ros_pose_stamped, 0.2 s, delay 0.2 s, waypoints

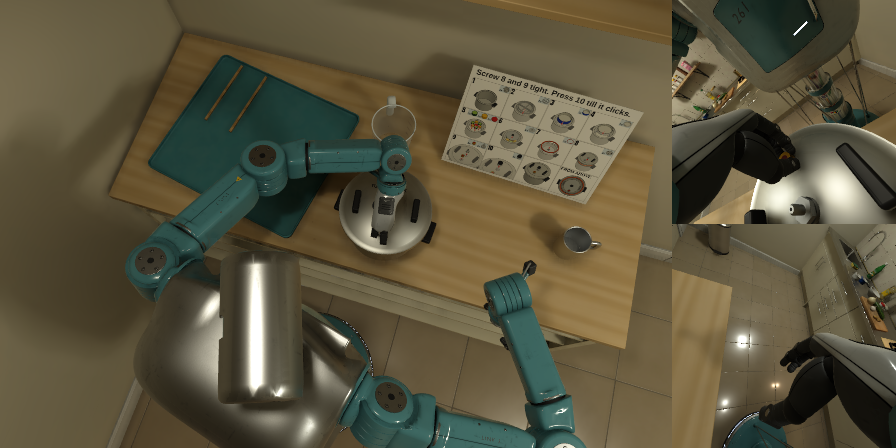R 330 -381 238, 14 27 -95, -41 -86 -30, 66, tips 15 7 124, 21 88 125, 4 88 125. L 407 -41 185, 0 0 -100, 91 41 0, 9, tips 20 -37 124, 24 -58 124, 5 -65 125. Base. Camera 60 -191 1395, 23 19 -95, 51 -86 -5
right_pose: {position: {x: 0.3300, y: -0.3811, z: 0.2376}, orientation: {x: -0.964, y: 0.219, z: -0.037, w: 0.148}}
right_gripper: {position: 0.0662}
right_thumb: {thumb_x: 0.0148, thumb_y: 0.0065, thumb_z: 0.1239}
right_index: {index_x: 0.0213, index_y: 0.0875, index_z: 0.1253}
right_middle: {middle_x: 0.0039, middle_y: 0.0878, middle_z: 0.1254}
left_pose: {position: {x: 0.4069, y: -0.0411, z: 0.1851}, orientation: {x: 0.545, y: 0.839, z: -0.001, w: 0.002}}
left_gripper: {position: 0.0087}
left_thumb: {thumb_x: 0.0195, thumb_y: -0.0374, thumb_z: 0.1236}
left_index: {index_x: 0.0240, index_y: -0.0576, index_z: 0.1238}
left_middle: {middle_x: 0.0046, middle_y: -0.0645, middle_z: 0.1248}
base: {forward: 0.0000, left: 0.0000, turn_left: 0.000}

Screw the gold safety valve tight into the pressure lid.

right_pose: {position: {x: 0.3301, y: -0.3816, z: 0.2369}, orientation: {x: -0.964, y: 0.219, z: -0.037, w: 0.148}}
right_gripper: {position: 0.0659}
right_thumb: {thumb_x: 0.0142, thumb_y: 0.0059, thumb_z: 0.1239}
right_index: {index_x: 0.0213, index_y: 0.0873, index_z: 0.1253}
right_middle: {middle_x: 0.0039, middle_y: 0.0876, middle_z: 0.1253}
left_pose: {position: {x: 0.4074, y: -0.0467, z: 0.1852}, orientation: {x: 0.303, y: 0.953, z: 0.002, w: 0.002}}
left_gripper: {position: 0.0143}
left_thumb: {thumb_x: 0.0194, thumb_y: -0.0343, thumb_z: 0.1239}
left_index: {index_x: 0.0233, index_y: -0.0613, index_z: 0.1241}
left_middle: {middle_x: 0.0052, middle_y: -0.0670, middle_z: 0.1247}
